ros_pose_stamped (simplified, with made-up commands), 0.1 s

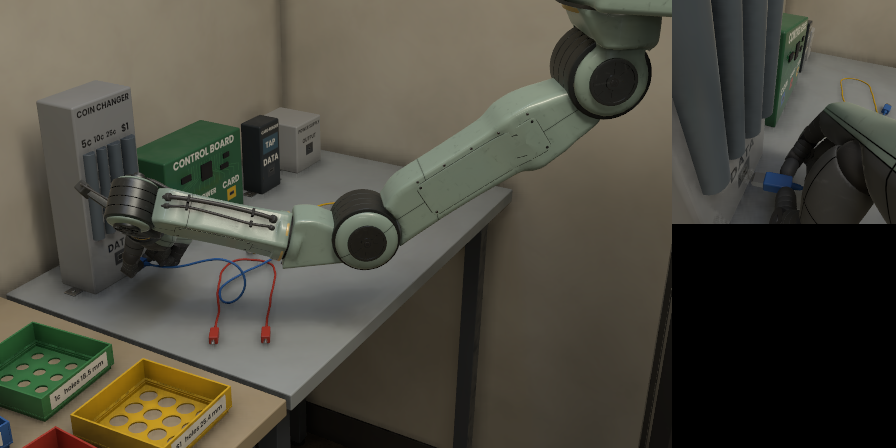R 789 95 37, 44 -14 -89, -27 -96 2, 3, tips 19 39 128, 24 68 132, 8 54 75, -14 51 67. Camera 46 1352 782, 27 -86 -42, -95 -30 0
pose: {position: {x: 0.7887, y: 0.0946, z: 0.0365}, orientation: {x: 0.962, y: -0.129, z: 0.235, w: 0.041}}
gripper: {position: 0.0030}
thumb: {thumb_x: 0.0187, thumb_y: 0.0389, thumb_z: 0.1278}
index: {index_x: 0.0242, index_y: 0.0682, index_z: 0.1318}
middle: {middle_x: 0.0080, middle_y: 0.0538, middle_z: 0.0755}
ring: {ring_x: -0.0137, ring_y: 0.0515, ring_z: 0.0672}

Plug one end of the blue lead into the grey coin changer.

pose: {position: {x: 0.7906, y: 0.0940, z: 0.0373}, orientation: {x: 0.955, y: -0.174, z: 0.234, w: 0.054}}
gripper: {position: 0.0000}
thumb: {thumb_x: 0.0207, thumb_y: 0.0529, thumb_z: 0.1218}
index: {index_x: 0.0273, index_y: 0.0532, index_z: 0.1218}
middle: {middle_x: 0.0080, middle_y: 0.0536, middle_z: 0.0755}
ring: {ring_x: -0.0137, ring_y: 0.0513, ring_z: 0.0669}
